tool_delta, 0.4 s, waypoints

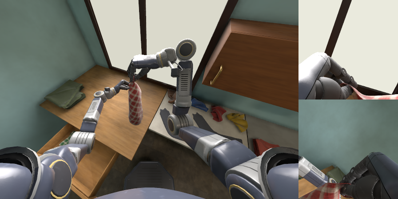R -73 298 350, -50 86 2, -86 -50 3, 0, tips 16 43 125, 23 52 126, 4 52 128, -13 47 121, -28 49 110. L -124 540 541, 93 37 9, -5 35 -93, 0, tips 13 -48 122, 23 -52 126, 2 -48 125, -12 -47 122, -28 -49 110. Base. Head 0 52. Camera 1527, 0 79 61, 100 0 0

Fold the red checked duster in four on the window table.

R532501511503502498500t504542478i495476488m501484491r500500500l500500500 L512487473484484518500t507471483i495523489m503511494l500500500
